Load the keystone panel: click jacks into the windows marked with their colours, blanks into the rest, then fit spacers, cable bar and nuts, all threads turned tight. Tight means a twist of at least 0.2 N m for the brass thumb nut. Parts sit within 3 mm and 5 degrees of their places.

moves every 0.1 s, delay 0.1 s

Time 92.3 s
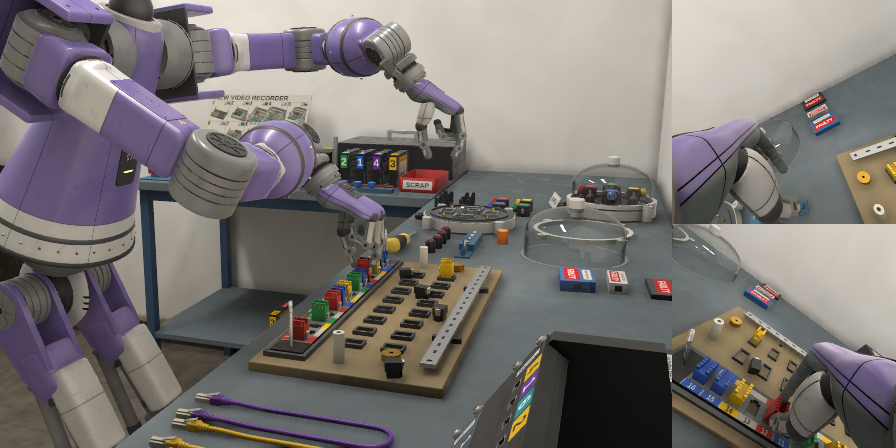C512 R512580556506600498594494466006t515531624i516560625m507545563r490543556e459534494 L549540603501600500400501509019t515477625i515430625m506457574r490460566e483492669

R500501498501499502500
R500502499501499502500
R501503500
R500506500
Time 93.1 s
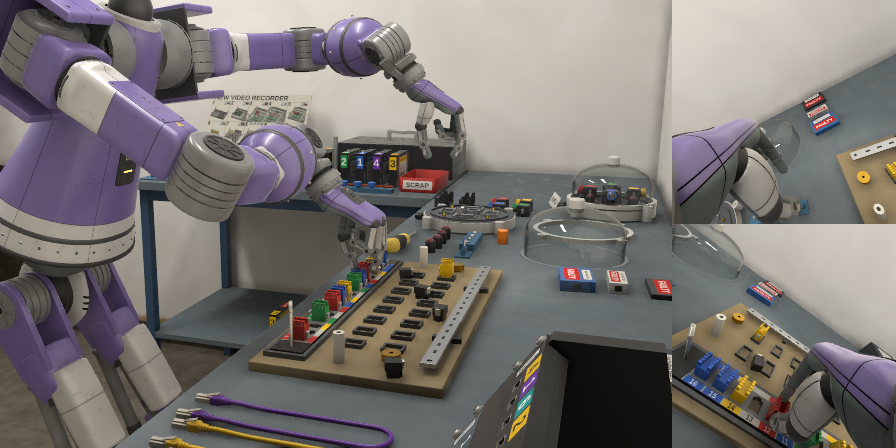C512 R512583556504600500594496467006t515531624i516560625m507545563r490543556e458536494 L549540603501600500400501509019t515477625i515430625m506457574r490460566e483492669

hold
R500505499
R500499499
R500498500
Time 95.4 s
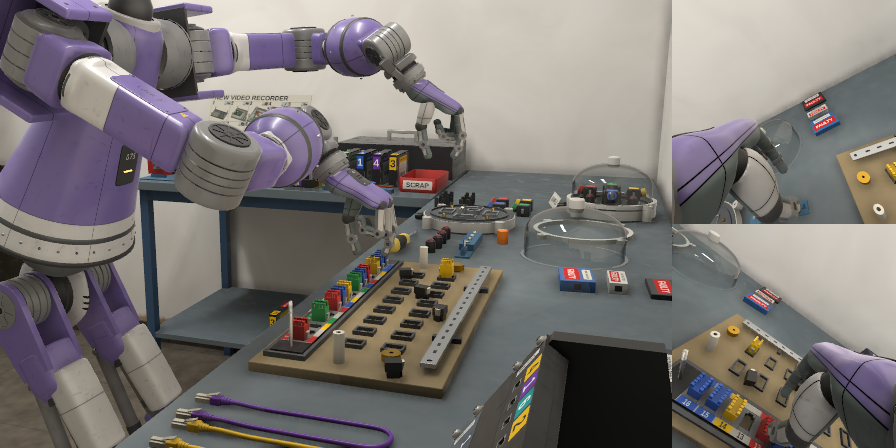C512 R517574557504600499594496466019t515523624i515571626m506543573r490540565e462531496 L549540603501600500400501509019t515477625i515430625m506457574r490460566e483492669

R558499516500500499500e518481537
R555503515500500498500e516479539
R546508512e510486538
R529510507500500498500e504496527
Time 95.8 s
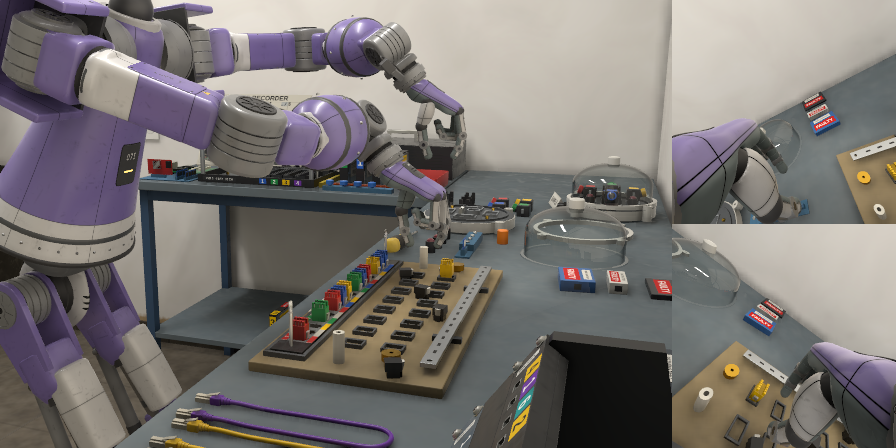C512 R540573563503600498594496466019t515523624i515571626m506543574r490540566e470522511 L549540603501600500400501509019t515477625i515430625m506457574r490460566e483492669

R511511503
R502508500
R500503500500500499500
hold
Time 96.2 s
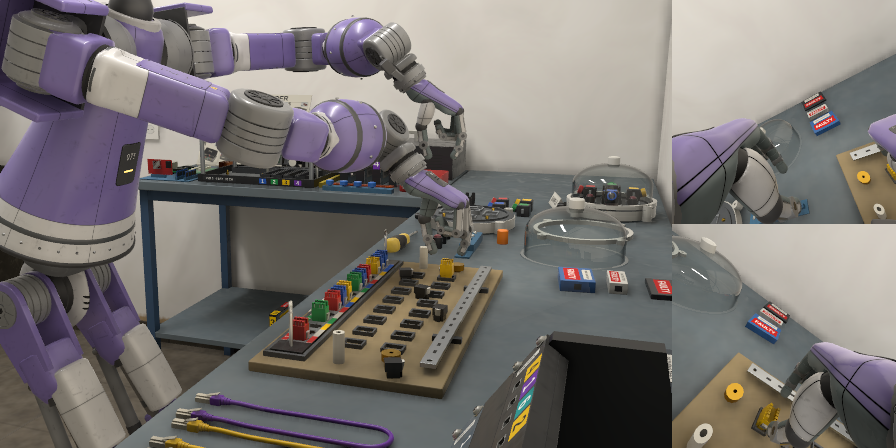C512 R548577565505600498594495466019t515523624i515571626m506543574r490540566e471522518 L549540603501600500400501509019t515477625i515430625m506457574r490460566e483492669

hold
R501507501
R501514501
R500514501
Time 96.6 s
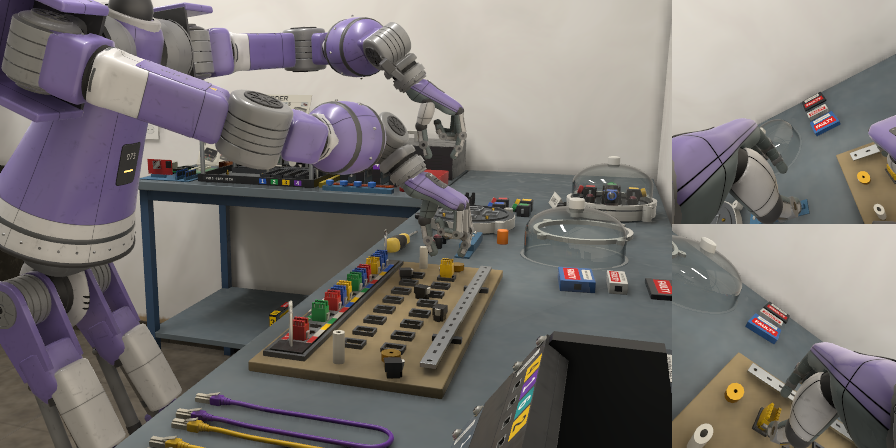C512 R548578565505600498594494466019t515523624i515571626m506543574r490540566e471522519 L549540603501600500400501509019t515477625i515430625m506457574r490460566e483492669

R500510500t500503500i500496500
R500506500t500505500i500494500
Ri500494500
Rt500504500i500493499
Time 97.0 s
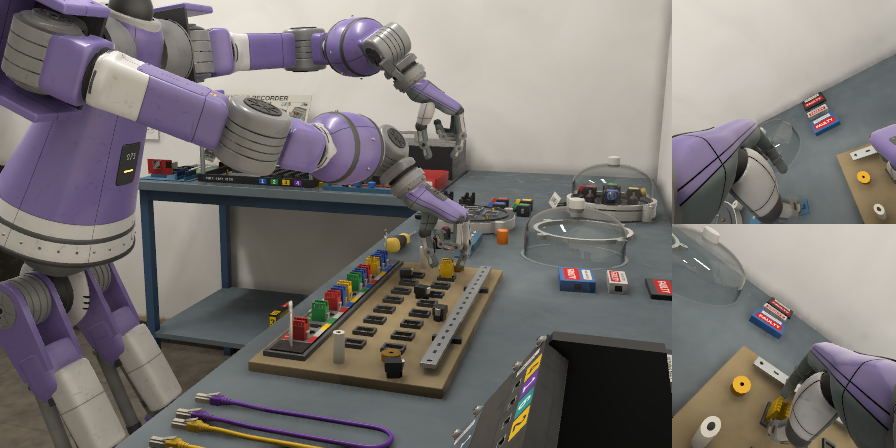C512 R548583565505600498594494466015t515525624i515568626m506543574r490540566e470525521 L549540603501600500400501509019t515477625i515430625m506457574r490460566e483492669

Rt500504500i500494500
Rt500504500i500494500
Rt500501500i500499500
Rt501513496i502487495m500500498r500500499
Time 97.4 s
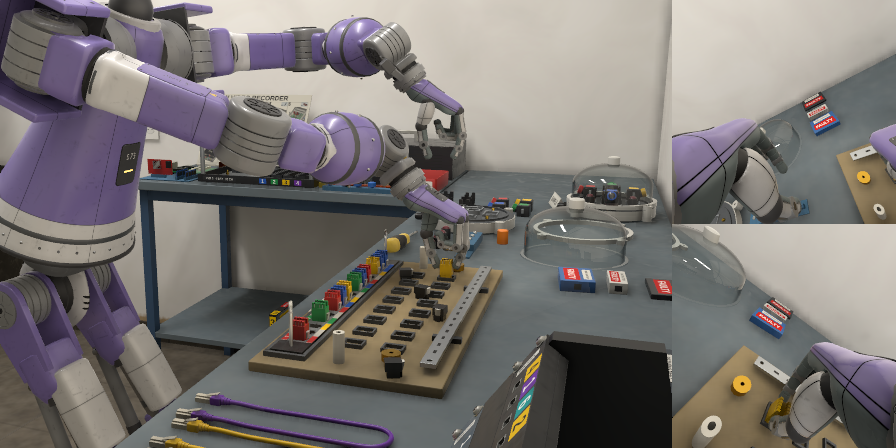C512 R548583565505600498594494466009t515529624i515562626m506543574r490540566e470525521 L549540603501600500400501509019t515477625i515430625m506457574r490460566e483492669

Rt503525490i505475488m500500497r500500497
Rt504534485i506468483m500500497
R500497500i506470484m500500497r500500497
R500482500i506469484m500500497r500500497
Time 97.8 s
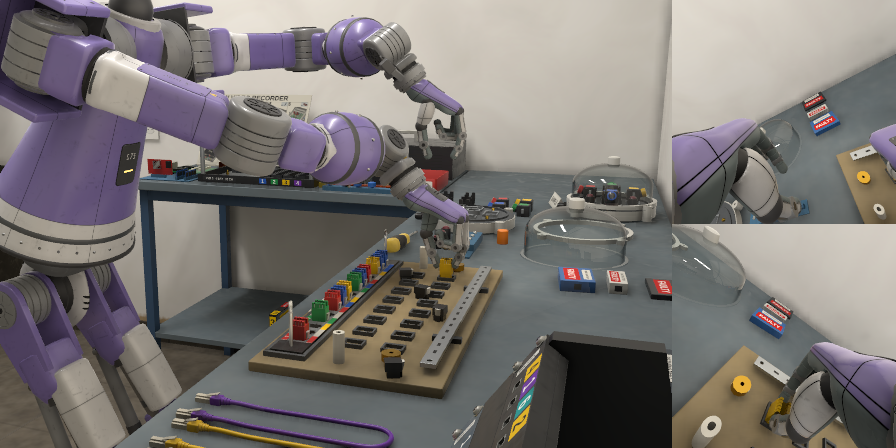C512 R548583565505600498594494466006t515530624i516560625m506543572r490540564e470525521 L549540603501600500400501509019t515477625i515430625m506457574r490460566e483492669

R499469498500498500500m500500497
R493473491500488500500m500500497r500500497e502489467
R486483483500477500500e496493448
R480493476500469500500m500500497r500501497e488497439
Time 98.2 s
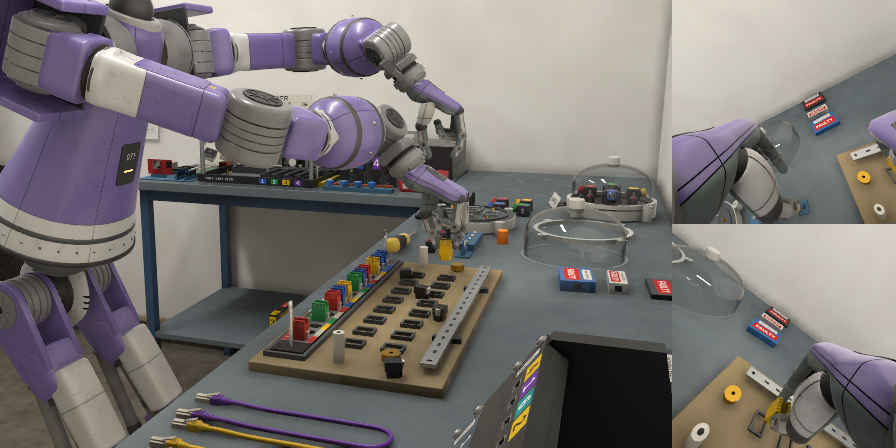C512 R547573564506600498596494473006t515531624i516560625m506544568r490540560e471521513 L549540603500600500400501509019t515477625i515430625m506457574r490460566e483492669

R477498473501464501500e482497437
R474501471501459501500t505533485m500500497r500501498e477494438
R473501469500456501500e475489444
R475500470500458501500e479481456
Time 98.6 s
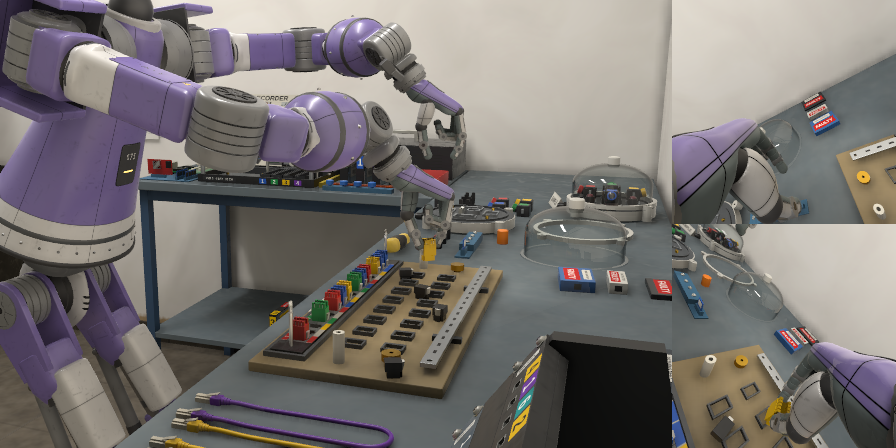C512 R537572553506600501597494526006t515531624i516560625m506544565r490541557e464519487 L549540603500600500400500509019t515477625i515430625m506457574r490460566e483492669

R477501472501461501500m500501498r500501499e482482466
R478500473501463501500
R479500473501464500500
R479501474501464500500
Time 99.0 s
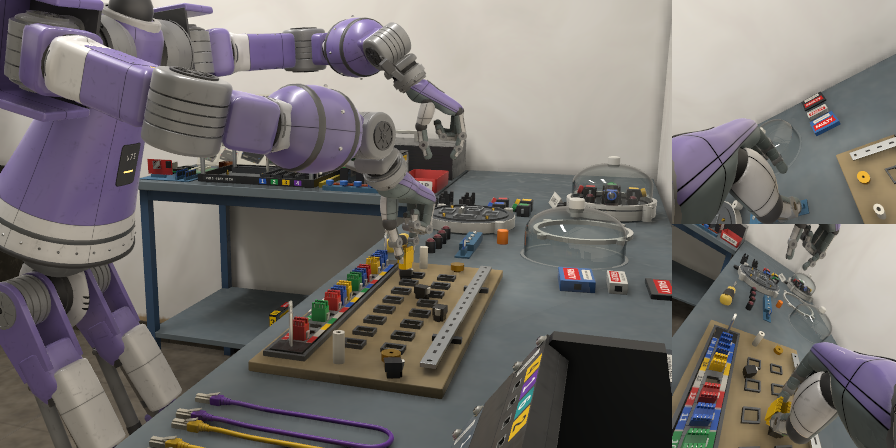C512 R526572540504600503566495575006t515531624i516560625m506544563r490542556e455513471 L549540603500600500400501509019t515477625i515430625m506457574r490460566e483492669

R476501472500461501500e493505494
R472500468500454501500e498502499
R471500465501450501500e503501504
R469501463501448501500e507499507
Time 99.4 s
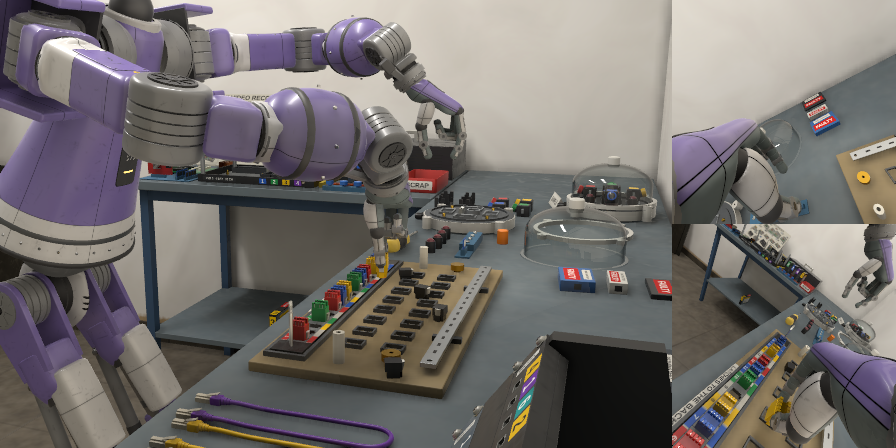C512 R516571528502600504512495599006t515531624i516560625m506545563r490542556e451515468 L549540603501600500400501509019t515477625i515430625m506457574r490460566e483492669

R470501465500450501500
R472500468499454501500
R473500470499456501500
R476500472499460501500e504493502
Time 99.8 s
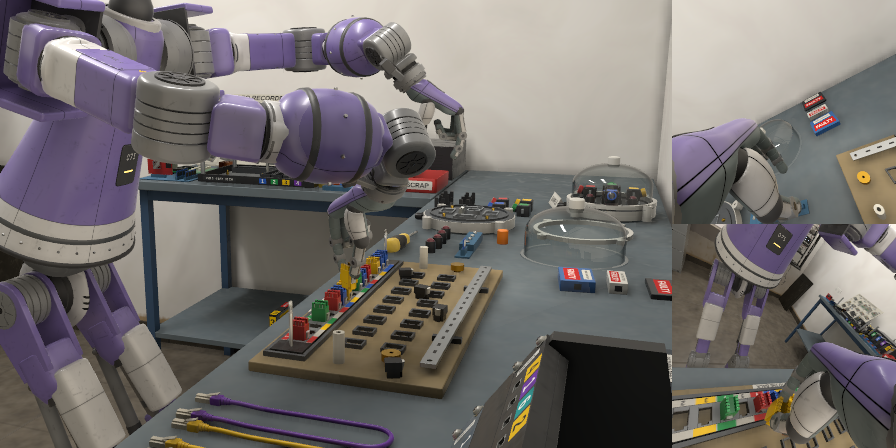C512 R503572513498600505442495581006t515531624i516560625m506545563r490542556e453514470 L549540603501600500400501509019t515477625i515430625m506457574r490460566e483492669

R480504476499466501500e502494500
R484510480499472501500e500499500
R488516486499480501500
R494519494
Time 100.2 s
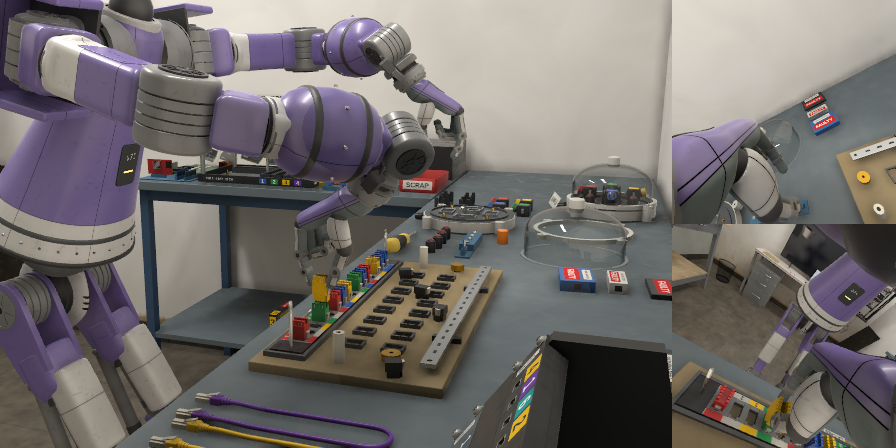C512 R494573502496600503409495541006t515531624i516560625m506545563r490542556e454513470 L549540603500600500400500509019t515477625i515430625m506457574r490460566e483492669

R498519499500498501500
R501510500
Rt506533485r500501500
hold
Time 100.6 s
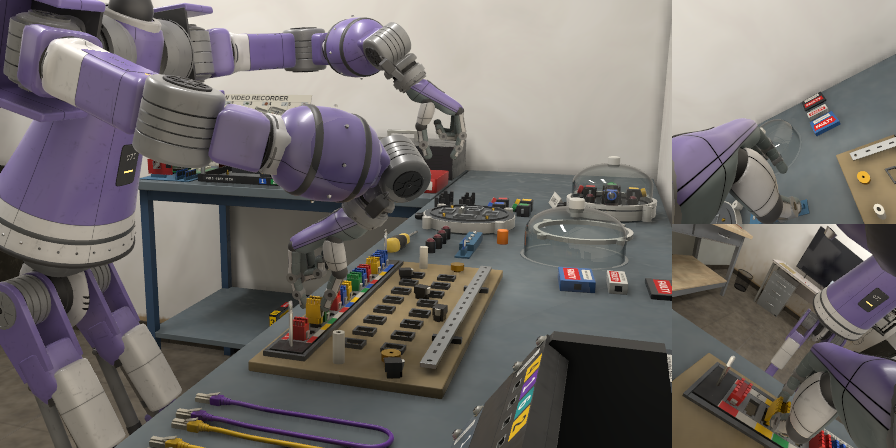C512 R492580501495600502406494534006t515531624i516560625m506545563r490542556e454516471 L549540603501600500400501509019t515477625i515430625m506457574r490460566e483492669

hold
R498500500500502498500
R497501499500504497500
R498502499
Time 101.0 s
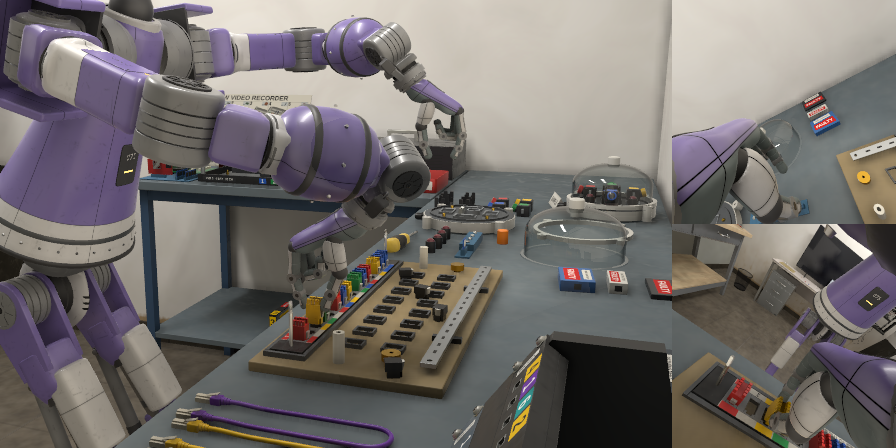C512 R492580501496600502407496536006t516531624i516560625m506545563r490543556e453516470 L549540603501600500400501509019t515477625i515430625m506457574r490460566e483492669

R500504500
R500506501
R500508500
R500512499
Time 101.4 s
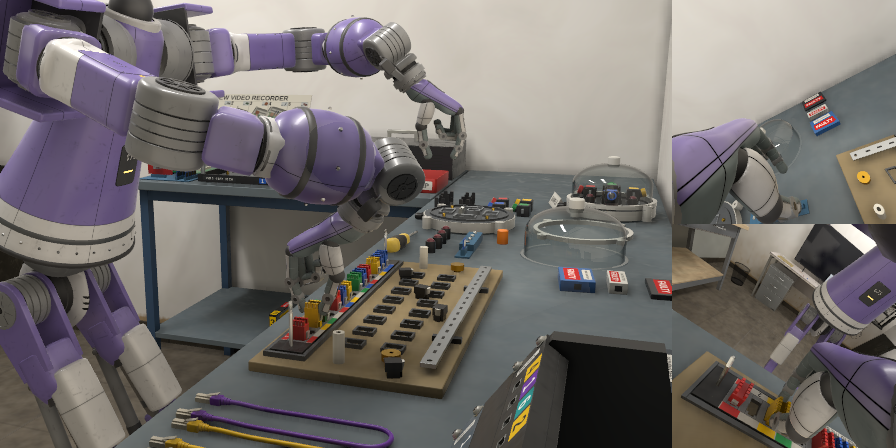C512 R492582501498600502407497538006t516531624i516560625m506545563r490543556e452516469 L549540603501600500400501509019t515477625i515430625m506457574r490460566e483492669

R500515500
R500514500
R499510500t503532486
R499504500
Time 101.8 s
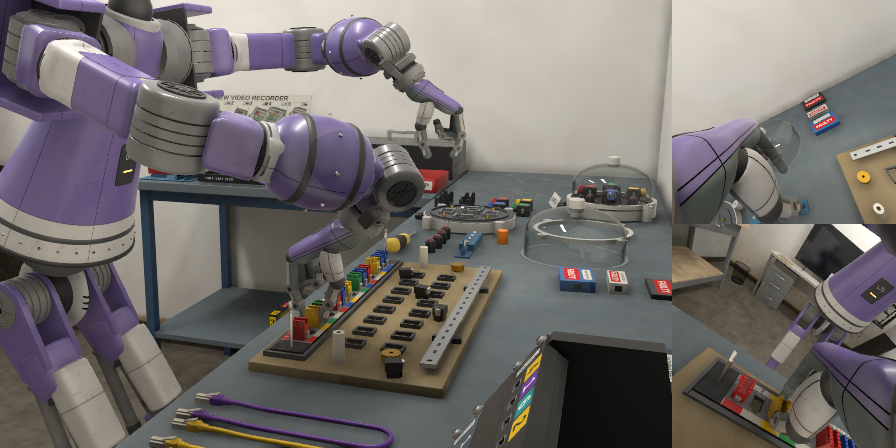C512 R492584501498600502407497538006t516531623i516560625m506545563r490543556e452518470 L549540603501600500400501509019t515477625i515430625m506457574r490460566e483492669

R499498500
R499498500
hold
hold
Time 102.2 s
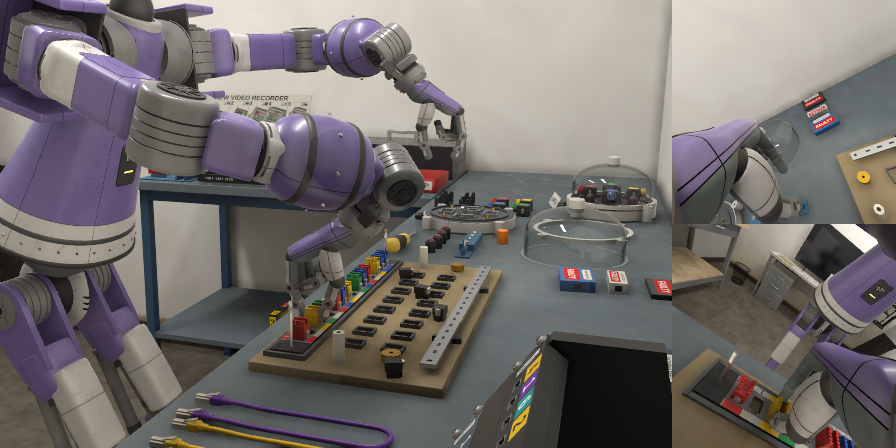C512 R492583501497600502407497538006t515531624i516560625m506545563r490543556e452518470 L549540603500600500400500509019t515477625i515430625m506457574r490460566e483492669

hold
Rt503525490i504475489
Rt501509498i501491498
Rt500499500i500501500
Rt500499500
Rt500499499i500501499
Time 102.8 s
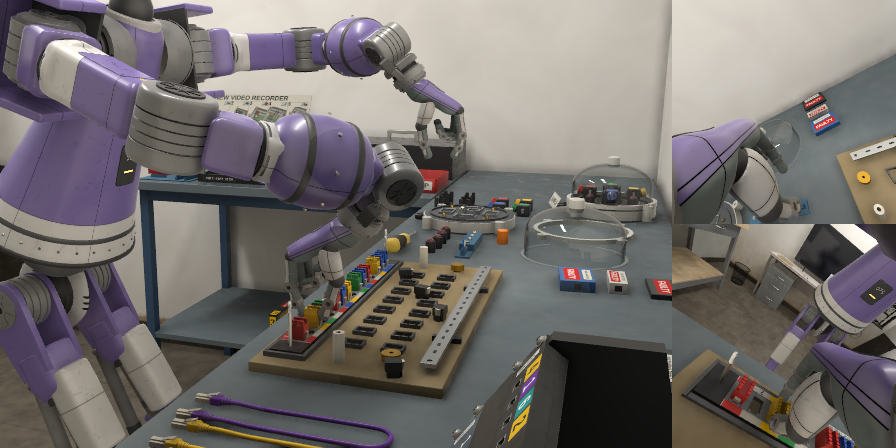C512 R491583501497600502407497538009t515529624i516562626m506545563r490543556e452517470 L549540603501600500400501509019t515477625i515430625m506457574r490460566e483492669

Rt500498500i500502500
Rt500495500i500505500m500500502r500499501
Rt500494500i499507500m500499506r500499505
Rt500496500r500497506
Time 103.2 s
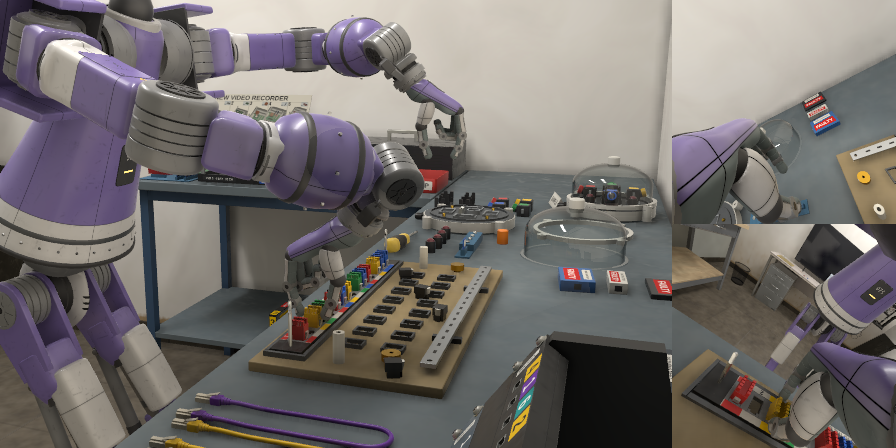C512 R491583501498600502407497538015t515525624i516566625m506544564r490543557e452517470 L549540603501600500400501509019t515477625i515430625m506457574r490460566e483492669

Rm500500506r500498507
R500497500i500502500m500500503r500499505
R501484499500502500500m500500502e500489496
R502472498500505500500m500500502r500500502
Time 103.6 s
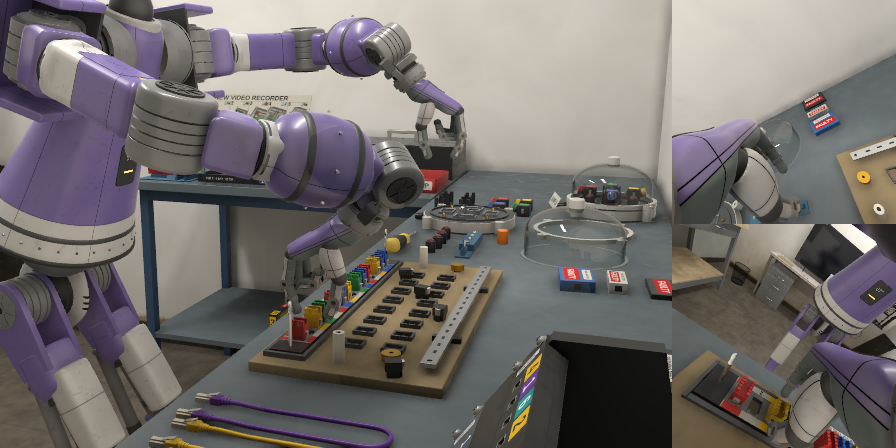C512 R491582501497600502408497538020t515522624i515571625m506544570r490540565e452517470 L549540603500600500400501509019t515477625i515430625m506457574r490460566e483492669

R504475493500514500500m500500502
R507486488500524501500m500500502
R511493484500531501500m500500502
R512498482500536500500m500500502
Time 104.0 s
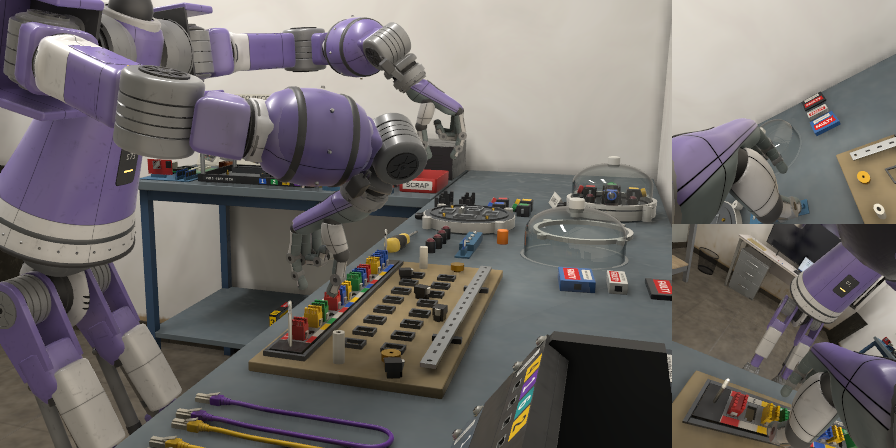C512 R494573497498600503421497561020t515522624i515571625m506543572r490540566e450513466 L549540603500600500400501509019t515477625i515430625m506457574r490460566e483492669

R513500480500541500500e480499483
R513501479500543500500e477498482
R515500477501546500500e473499481
R515500476501547500500
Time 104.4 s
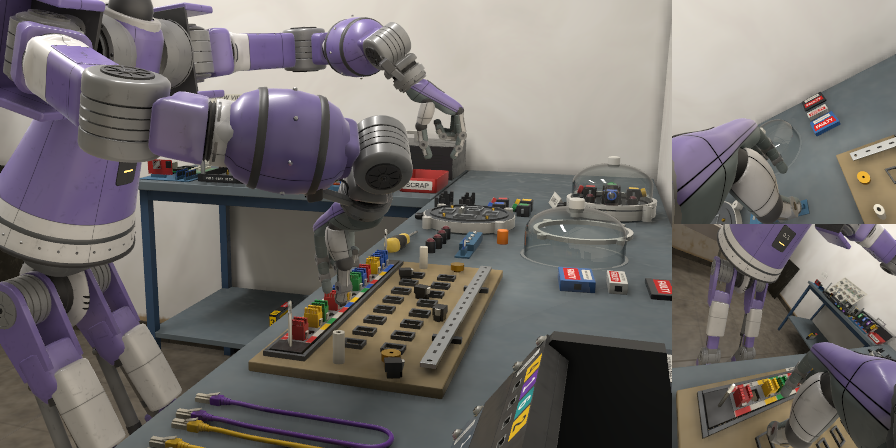C512 R500573488499600503472496596020t515522624i515571625m506543574r490540566e441512459 L549540603501600500400501509019t515477625i515430625m506457574r490460566e483492669

R516500476500548499500
R515501477500549499500
R515500477500549499500e469494485
R515500476500548499500e473490487
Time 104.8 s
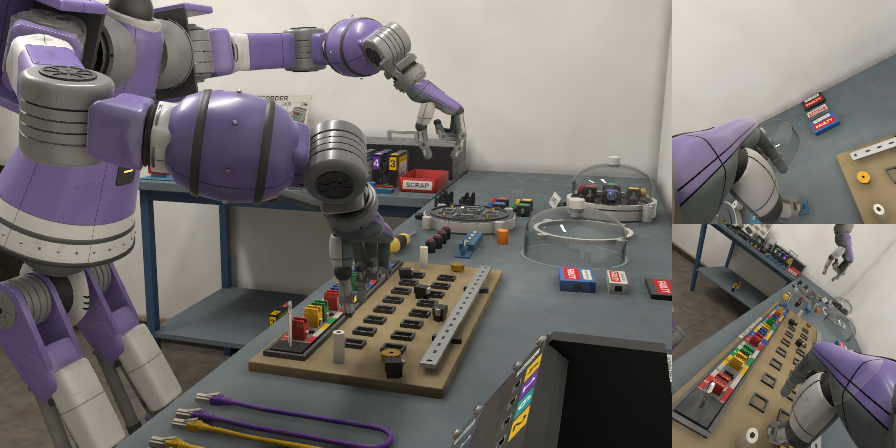C512 R507573477501600504544496589020t515522624i515571625m506543574r490540566e428513451 L549540603501600500400501509019t515477625i515430625m506457574r490460566e483492669

R515500478501546499500e479489490
R513501480501543499500
R513499482500540499500
R512500484499535499500
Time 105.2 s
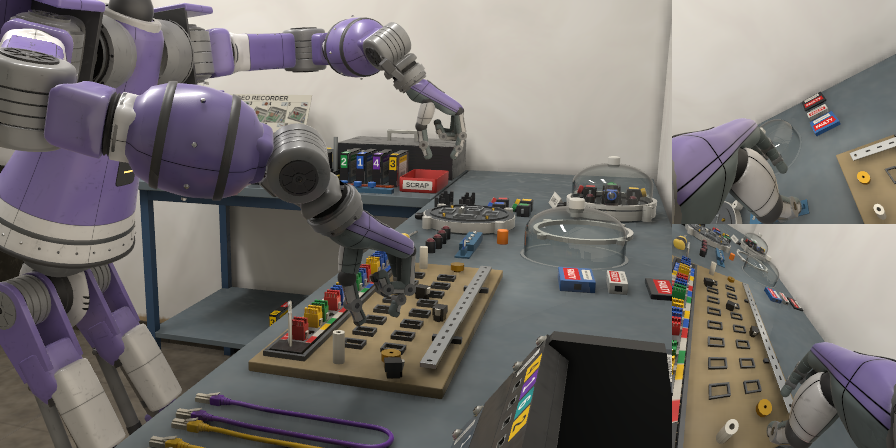C512 R513573468504600503591495541020t515522624i515571625m506543574r490540566e419508447 L549540603501600500400501509019t515477625i515430625m506457574r490460566e483492669

R510506487500530499500
R508511490500523499500
R504515495500513500500
R501515498500504500500
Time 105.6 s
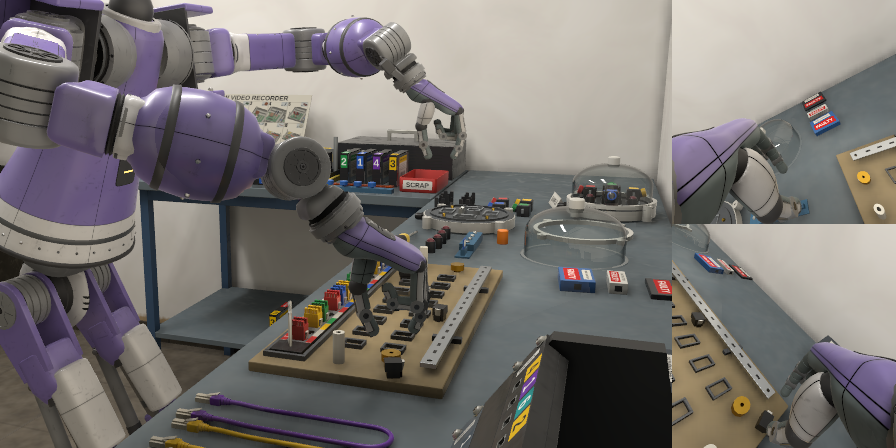C512 R517576462506600501600494502020t515522624i515571625m506543574r490540566e420507447 L549540603501600500400501509019t515477625i515430625m506457574r490460566e483492669

R500510500
hold
hold
hold
R500507500499501500500
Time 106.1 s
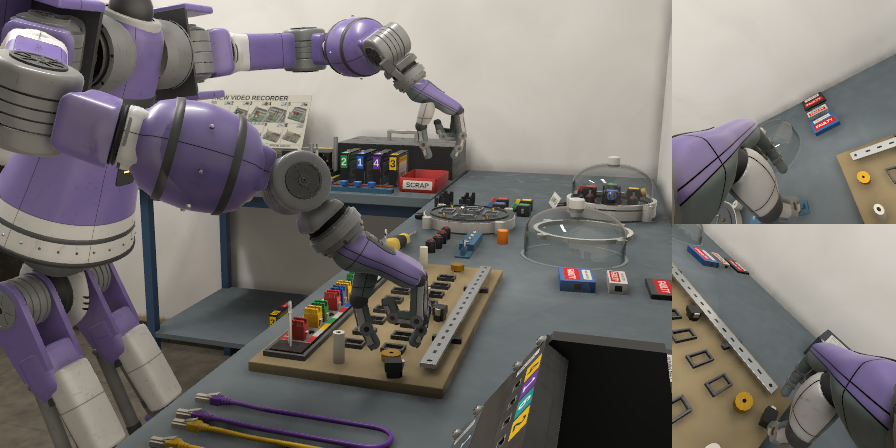C512 R517579462506600501600494501020t515522624i515571625m506543574r490540566e420509448 L549540603501600500400501509019t515477625i515430625m506457574r490460566e483492669

R500514500
R500515500
R500511500t500502500i500498500
R500506501t500504500i500496500
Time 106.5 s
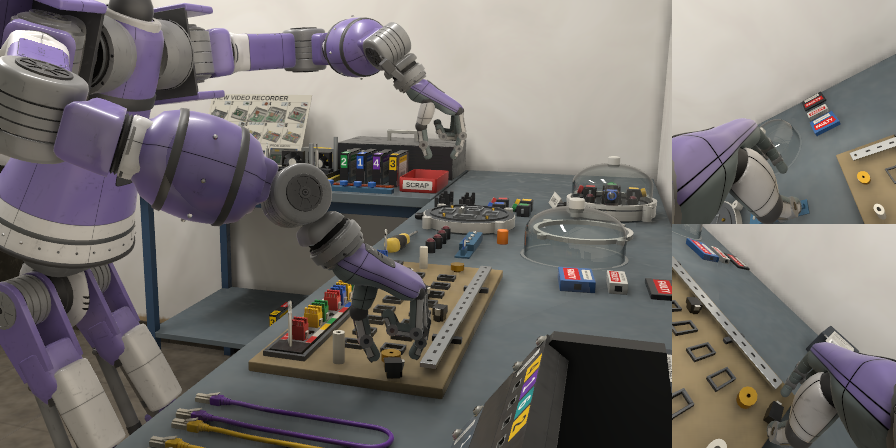C512 R517584462505600500600495500020t515522624i515571625m506543574r490540566e421511448 L549540603500600500400501509019t515477625i515430625m506457574r490460566e483492669

R500502500
Rt500503500i500496500
Rt500503500i500496500
Ri500496500
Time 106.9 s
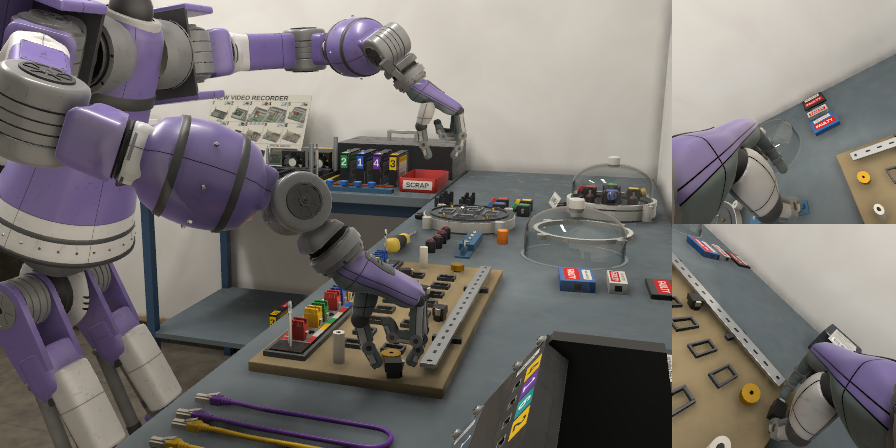C512 R517585462506600500600494500014t515526624i516567625m506543574r490540566e421512448 L549540603501600500400501509019t515477625i515430625m506457574r490460566e483492669

Rt500503500i500496500
Rt500503500i499500500
Rt500502500i500497499
Rt500506498i501491497m500500498r500500498
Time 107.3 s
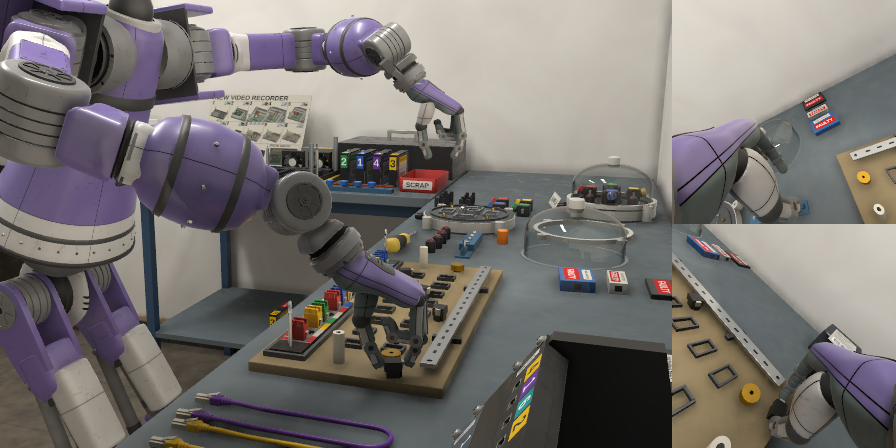C512 R517585462506600500600494500011t515528624i515565626m506543574r490540566e421512448 L549540603501600500400501509019t515477625i515430625m506457574r490460566e483492669

Rt501511497i502486496m500500497r500500497
Rt501513496m500500497
R500497500m500500497r500500497
R500483500t501514496m500500497r500500497e498490497
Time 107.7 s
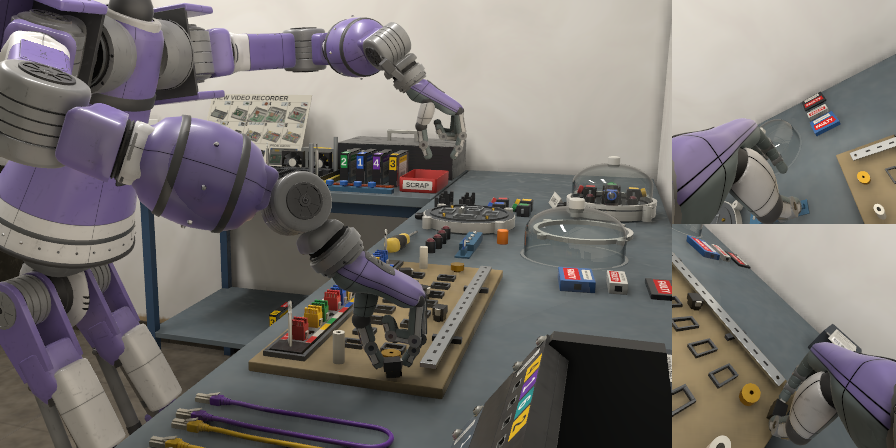C512 R517585462506600500600494500009t515528624i515562625m507544571r490540563e421512448 L549540603501600500400501509019t515477625i515430625m506457574r490460566e483492669

R498469503499501500500t501513497m500500497e494484495
R488472515500505500500i502488496m500500497r500500497
R477484528500509500500
R468494537500512500500m500500497r500501497
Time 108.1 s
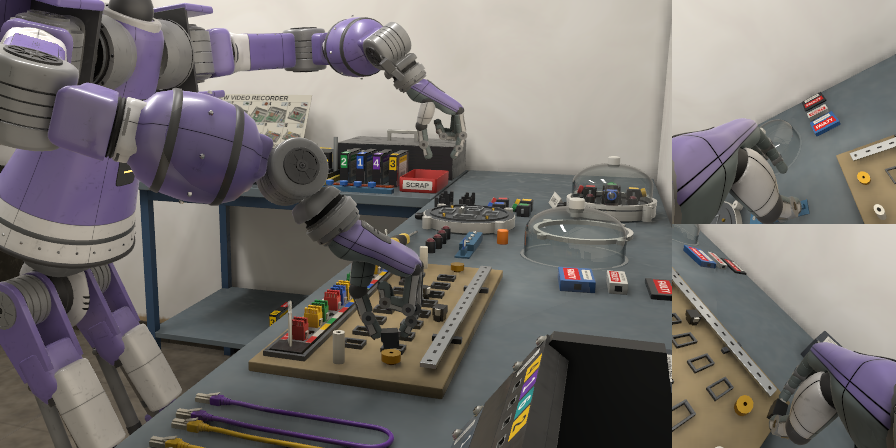C512 R515575465506600499600494497009t515529624i515563625m507544568r490540560e418508447 L549540603501600500400501509019t515477625i515430625m506457574r490460566e483492669

R463498543500513500500
R462500546500514500500m500500497r500501498
R465501543500514500500e503509503
R470507537501512500500
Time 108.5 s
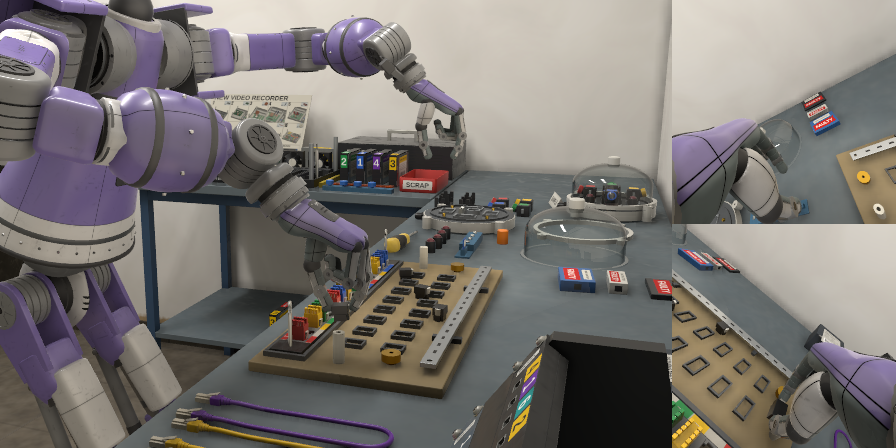C512 R500574483506600498597494478009t515529624i515562625m507544565r490541557e412511446 L549540603500600500400500509019t515477625i515430625m506457574r490460566e483492669

R478514526501508501500m500501499r500501499
R489520514500504501500
R496520505
R499513501
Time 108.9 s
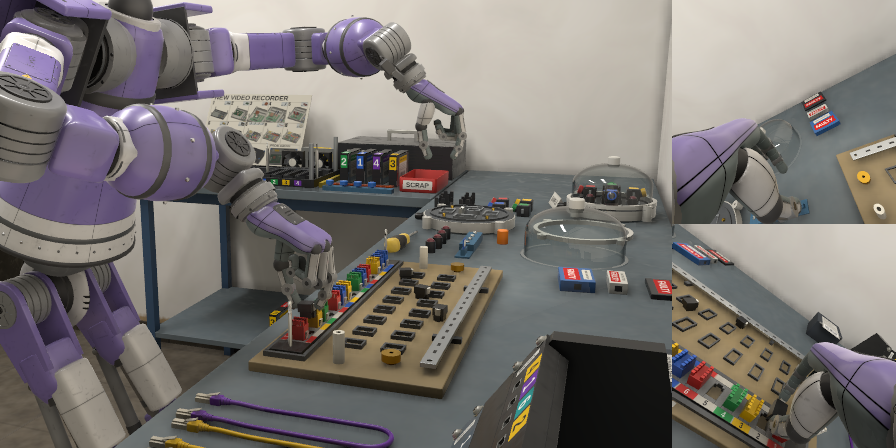C512 R490579494506600497593493465010t515529624i515562625m507545563r490542556e415516448 L549540603500600500400500509019t515477625i515430625m506457574r490460566e483492669

R500505500
hold
hold
R502500498503499504500
